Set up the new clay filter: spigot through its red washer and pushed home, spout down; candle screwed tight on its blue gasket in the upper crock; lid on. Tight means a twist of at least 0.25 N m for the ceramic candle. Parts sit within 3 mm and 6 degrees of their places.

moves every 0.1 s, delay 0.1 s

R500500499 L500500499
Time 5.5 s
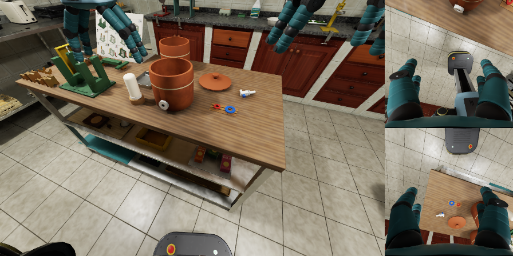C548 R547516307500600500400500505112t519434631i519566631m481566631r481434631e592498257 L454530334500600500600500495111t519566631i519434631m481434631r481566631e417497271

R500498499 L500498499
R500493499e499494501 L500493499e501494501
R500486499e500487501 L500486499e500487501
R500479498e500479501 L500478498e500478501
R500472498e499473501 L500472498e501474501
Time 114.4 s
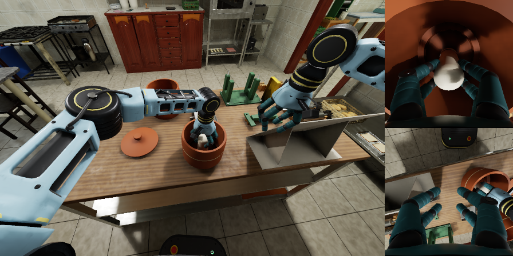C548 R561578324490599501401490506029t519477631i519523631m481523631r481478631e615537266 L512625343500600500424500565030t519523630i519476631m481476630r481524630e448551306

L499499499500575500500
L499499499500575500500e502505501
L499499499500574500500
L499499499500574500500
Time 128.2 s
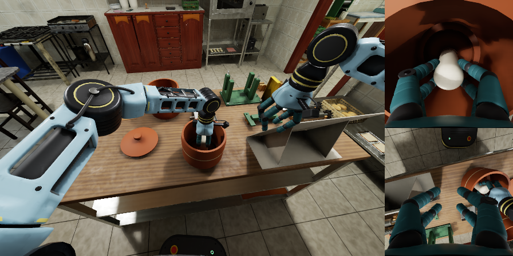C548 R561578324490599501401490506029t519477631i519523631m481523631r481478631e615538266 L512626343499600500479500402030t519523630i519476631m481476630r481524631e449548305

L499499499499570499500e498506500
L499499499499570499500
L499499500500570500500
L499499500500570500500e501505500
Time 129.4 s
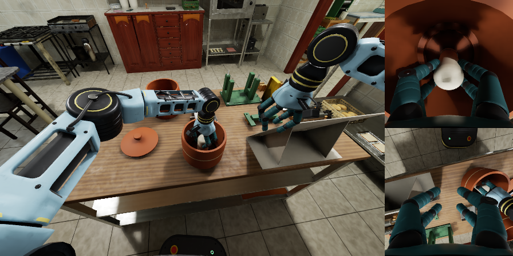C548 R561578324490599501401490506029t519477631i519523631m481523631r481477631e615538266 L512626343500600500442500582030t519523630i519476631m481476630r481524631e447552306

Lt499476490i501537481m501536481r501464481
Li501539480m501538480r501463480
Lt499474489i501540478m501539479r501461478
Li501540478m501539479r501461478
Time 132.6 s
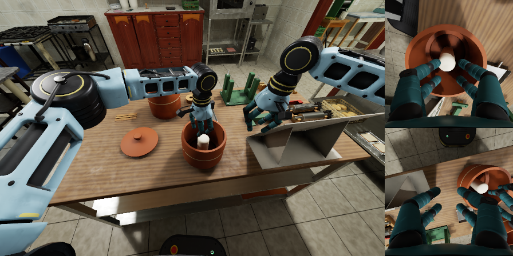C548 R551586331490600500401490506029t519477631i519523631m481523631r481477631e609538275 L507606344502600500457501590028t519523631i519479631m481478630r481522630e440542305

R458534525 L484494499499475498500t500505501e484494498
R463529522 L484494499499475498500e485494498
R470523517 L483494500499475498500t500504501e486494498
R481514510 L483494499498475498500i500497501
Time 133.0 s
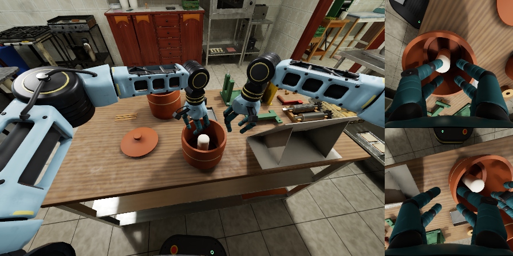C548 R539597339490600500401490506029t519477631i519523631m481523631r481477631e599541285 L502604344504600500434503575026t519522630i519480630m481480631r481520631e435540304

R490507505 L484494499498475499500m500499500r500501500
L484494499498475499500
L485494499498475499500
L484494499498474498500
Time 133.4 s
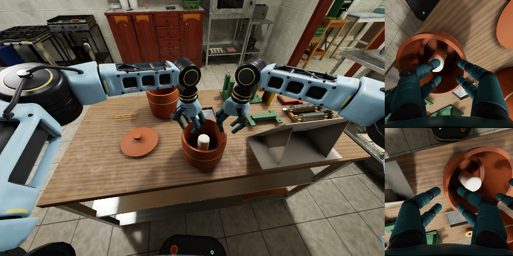C548 R534601342490599500401490506029t519477631i519523631m481523631r481477631e595542288 L498602344506600499416505554030t519523631i519477631m481477631r481523631e430538303

L484494499498475498500
L484495500498475498500e487495496
L485495500498476498500
L489498499498479499500
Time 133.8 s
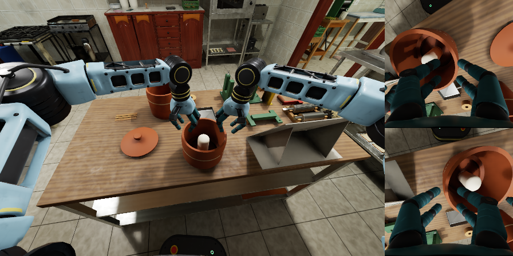C548 R534601342490599501401490506029t519477631i519523631m481523631r481477631e595542288 L493601344508600499405508531030t519523631i519477631m481477631r481523631e424538302

L493501499498483499500
L497502499499489500500
hold
L499500499
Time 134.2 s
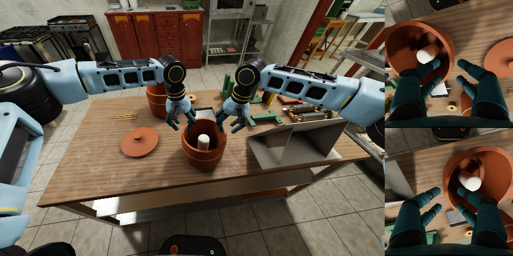C548 R534601342490599501401490506029t519477631i519523631m481523631r481477631e595542288 L490600344510600499401510508030t519523631i519477631m481477631r481523631e422537301

hold
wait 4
R501500499 L500500499
hold
hold
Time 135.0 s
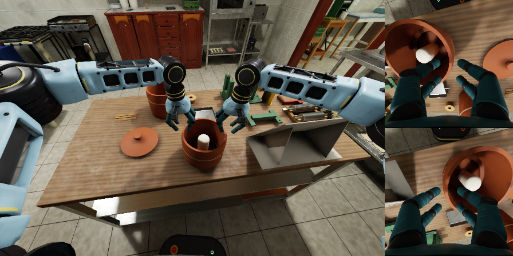C548 R534601342490599501401490506029t519477631i519523631m481523631r481477631e595542288 L490600344509600499401509506030t519523631i519477631m481477631r481523631e422537301

hold
hold
R499511499 L501511499
R499522499500499500500 L501522499500500499500
R500529499 L501530499
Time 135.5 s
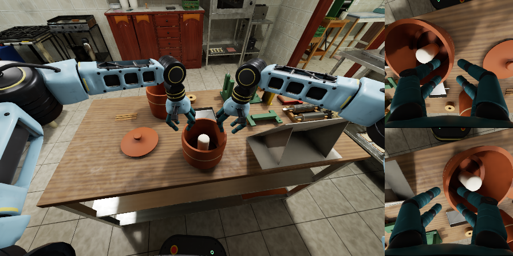C548 R534601342490599501401490506029t519477631i519523631m481523631r481477631e595542288 L490601344509600499401509506030t519523631i519477631m481477631r481523631e422537302

R500530499 L500532499
R500530499 L500531498e503512503
R500528498 L500528498
R500520498 L500520498
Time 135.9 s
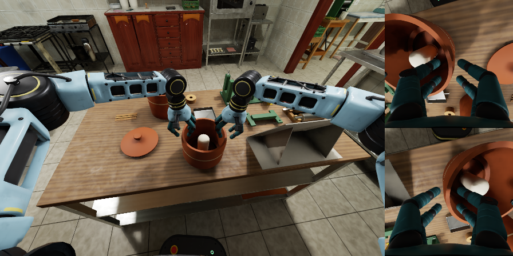C548 R534611342490599500401490505029t519477631i519523631m481523631r481477631e595547289 L490611344510599499401510506030t519523631i519477631m481477631r481523631e422542302

hold
hold
hold
hold
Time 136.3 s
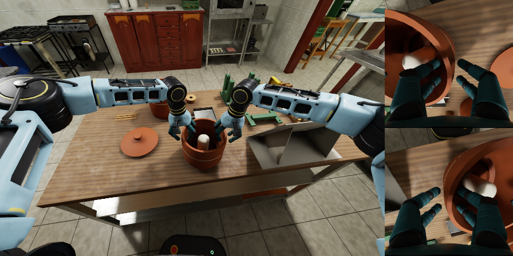C548 R534616342490599500401490505029t519477631i519523631m481523631r481477631e595549289 L490616344510599499401510506030t519523631i519477631m481477631r481523631e423543303

Rt500506500i500495500m500494500r500505500 Lt500496500i500505500m500505500r500495500
hold
Rt500506500i500494500r500505500 Lt500496500i500505500m500505500r500495500
Rt500506500i500494500m500494500r500505500 Lt500496500i500505500m500505500r500495500
Rt500506500i500494500m500494500r500505500 Lt500496500i500505500m500505500r500495500
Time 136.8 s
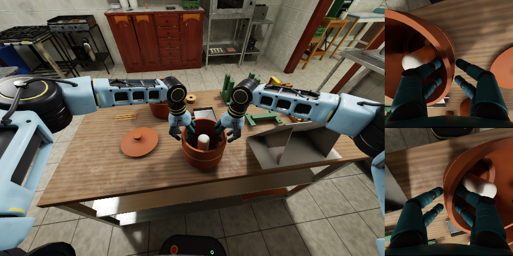C548 R534616342490599500401490505019t519483631i519519631m481518631r481482631e595549289 L490616344510599499401510506022t519519631i519481631m481481631r481519631e423543303

Rt500506500i500495500m500494500r500505500 Lt500496500i500505500m500505500r500495500
Rt500506500i500494500m500494500r500505500 Lt500496500i500505500m500505500r500495500
Rt500501499i500494500m500494500r500505500 Lt500496500i500505500m500505500r500499500
Rt500500499i500494500m500494500r500505500 Lt500496500i500505500m500505500
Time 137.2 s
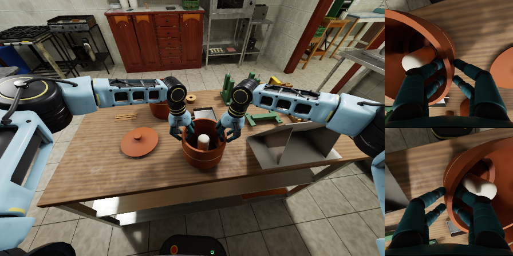C548 R534616342490599500401490505008t519488632i519512631m481512631r481487631e595549289 L490616344510599499401510506012t519515631i519486631m481487631r481515632e423543303

Rt500502499i500499500m500499500r500501500 Lt500501500i500505500m500505500
Rt500514494i500485492m500485492r500516492 Li500505500m500505500
Rt500524488i500471481m500472481r500530481 Li500505500m500505500
Rt500529482i500463471m500463471r500539471 Lt500493498i500508496m500508496r500490496
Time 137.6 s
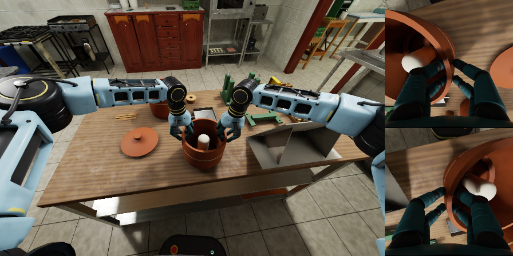C548 R534616342490599500401490505004t519489631i519509631m481509631r481489631e595549289 L490616344510599499401510506006t519514631i519492631m481492631r481515632e423543303

Rr500537473 Lt500482492i500521487m500522486r500474487
Rt500527484r500536474 Lt500474486i500532476m500533475r500462476
Lt500473484i500535472m500535471r500461472
R499498499 L500498499t500475485r500462473
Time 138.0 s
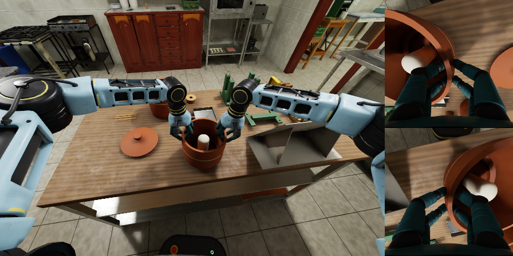C548 R534616342490600500401490505001t519491630i519508631m481508631r481491630e595549289 L490617344510600499401510506001t519511630i519494630m481494630r481512630e423543303

R499495499 L500494499t500476486r500463474
R499489499e499493500 L500488499
R499473499 L500473499
R499456498 L500456498
R503440495 L503441495
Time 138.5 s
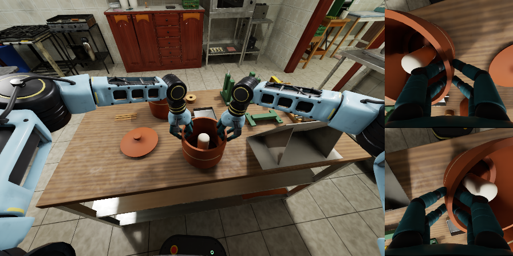C548 R534613341490600500401490505001t519491630i519508631m481508631r481491630e594547288 L490613344510600499401510506001t519511630i519494630m481494630r481512630e422542301

R507429493 L507430493e505473495
R514427492 L514427492e513471496
R520429491 L520428491e518472496
R524432490t499526485i500463471m500463471 L524431490e523474497
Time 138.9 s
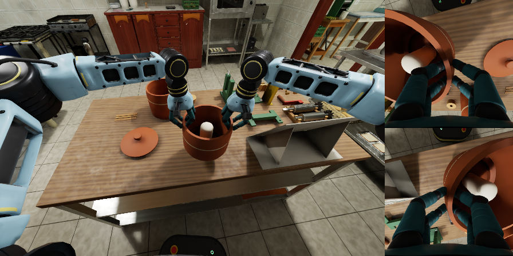C548 R537593341490600501401490505001t519491630i519508631m481508631r481491630e597540286 L493593343510600499401510506001t519511630i519494630m481494630r481512630e423535300

R526433489 L526432489e526475496
R528434488 L528434487e529476495
R530438487 L530439486e533478495
R531454486 L531455486e532484495
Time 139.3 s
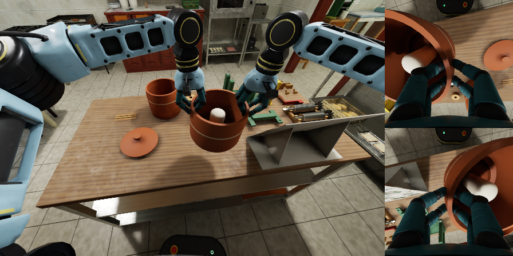C548 R545573338490599500401490505001t519491630i519508631m481508631r481491630e600533281 L501573340510600499401510506001t519511630i519494630m481494630r481512630e430526299

R530471487 L530472487e529491497
R521485490 L521487490e520497499
R511492494 L511493494e511499499
Le504500499
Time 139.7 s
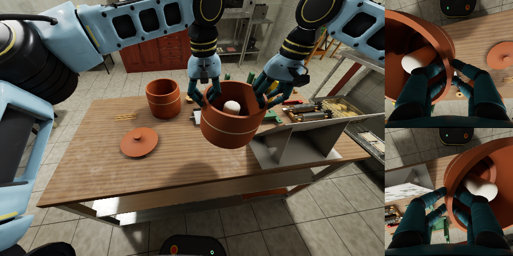C548 R554565335490599500401490505001t519491630i519508631m481508631r481491630e604531276 L510565337509600499401509506001t519511630i519494630m481494630r481512630e438522298

R498495497 L498496497
hold
hold
B499501499
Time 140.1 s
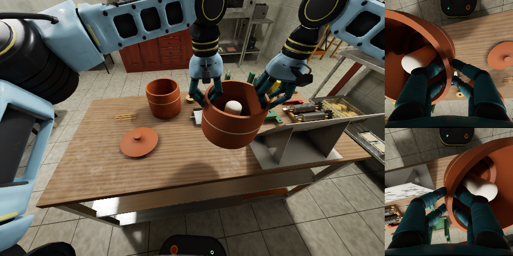C548 R555565335490599500401490505001t519491630i519508631m481508631r481491630e605531275 L511565337510600499401510506001t519511630i519494630m481494630r481512630e440522298

B497503497
B494507494
B491512491
B488516488
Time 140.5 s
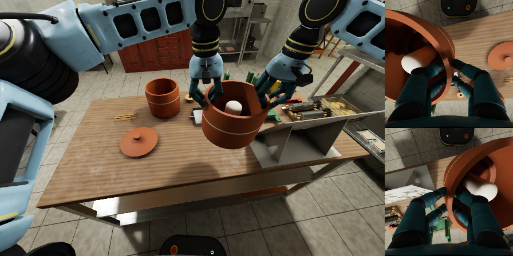C548 R555565334490599500401490505001t519491630i519508631m481508631r481491630e605531275 L510565337510600499401510506001t519511630i519494630m481494630r481512630e439522297

B485520485
B483523482
B480527479
B477531476
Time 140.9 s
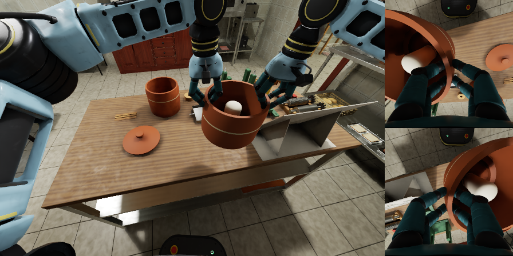C548 R555565334490599500401490505001t519491630i519508631m481508631r481491630e606531277 L510565337510600499401510506001t519511630i519494630m481494630r481512630e440522298

B474534473
B472537470
Rt500525485i500463470m500463470 Lt499476487i500535471m500535471 B470541468
B467545466
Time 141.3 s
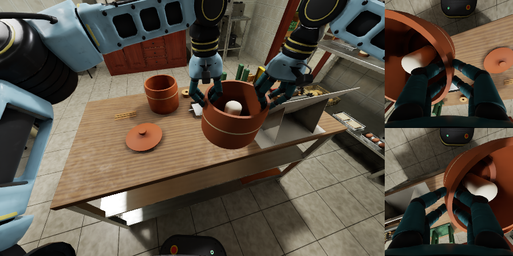C548 R555565334490599500401490505001t519491630i519508631m481508631r481491630e606531278 L510565337510600499401510506001t519511630i519494630m481494630r481512630e440522298

B465547463
B464549461
B463552460
B461554458
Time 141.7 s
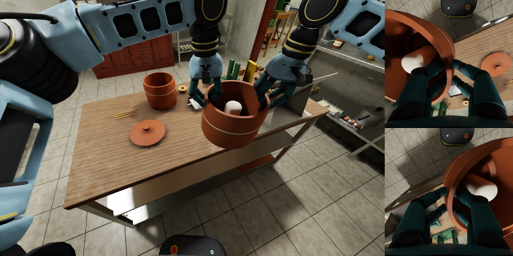C548 R555565335490599500401490505001t519491630i519508631m481508631r481491630e607531279 L510565337510600499401510506001t518511630i519494630m481494630r481512630e441522299

B459556456
B458558455
B457560454
B456561453
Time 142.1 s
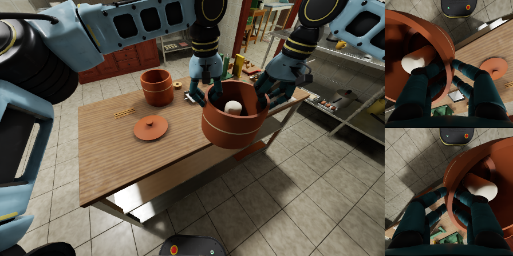C548 R555565335490599500401490505001t519491630i519508631m481508631r481491630e607531279 L510565337510600499401510506001t518511630i519494630m481494630r481512630e441522299

B456562452
Rt499525486 B456562452
B455562452
B455562452
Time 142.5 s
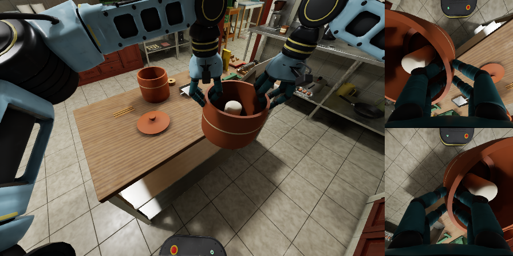C548 R555565335490599500401490505001t519491630i519508631m481508631r481491630e607531280 L510565337510600499401510506001t518511630i519494630m481494630r481512630e441522299

B455563452
B455562452
B456561452
B457560453
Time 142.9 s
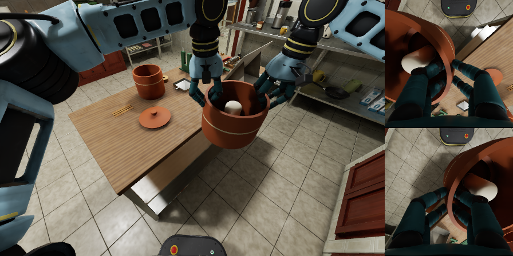C548 R555565335490599500401490505001t519491630i519508631m481508631r481491630e607531280 L510565337510600499401510506001t518511630i519494630m481494630r481512630e441522299

B458559454
B459557456
B460556457
B461554459
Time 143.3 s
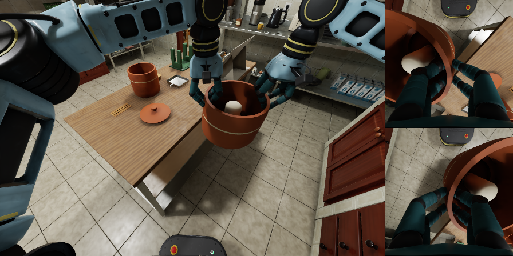C548 R555565335490599500401490505001t519491630i519508631m481508631r481491630e607531279 L511565337510600499401510506001t518511630i519494630m481494630r481512630e441522299

B463551460
B465548462
B466545464
B468543467
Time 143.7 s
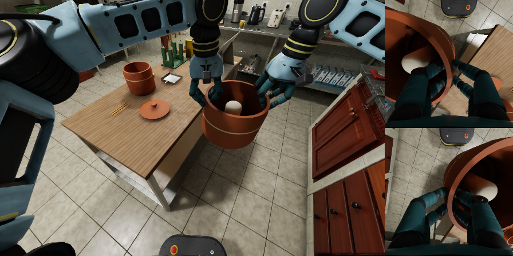C548 R555565335490599500401490505001t519491630i519508631m481508631r481491630e607531279 L511565337510600499401510506001t518511630i519494630m481494630r481512630e441522299

B471540469
B473536472
B475532474
B478529477
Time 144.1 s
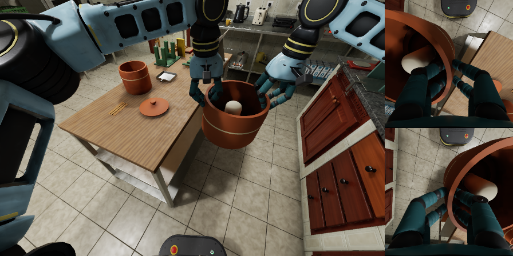C548 R555565335490600500401490505001t519491630i519508631m481508631r481491630e607531278 L511565337510600499401510506001t518511630i519494630m481494630r481512630e441522299

B481526480
B484522483
B486518486
Rt499524487i501463469m501463469r501535474 B489514489
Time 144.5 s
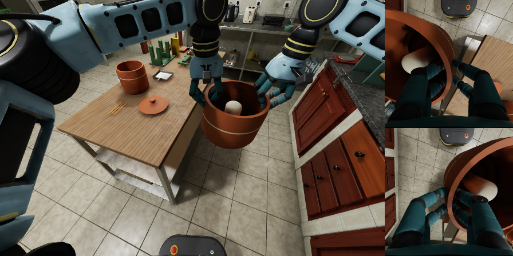C548 R555565335490600500401490505001t519491630i519508631m481508631r481491630e606531277 L511565337510600499401510506001t518511630i519494630m481494630r481512630e441522299

B492510492
B496505495
B498502498
B500502499
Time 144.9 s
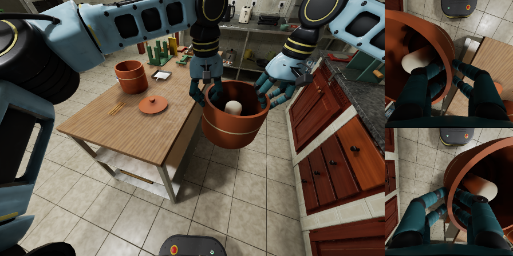C548 R555565335490600500401490505001t518491631i519508631m481508631r481491630e606531276 L511565337510600499401510506001t518511630i519494630m481494630r481512630e440522298

B500506498
B500510497
B499513496
B498517494
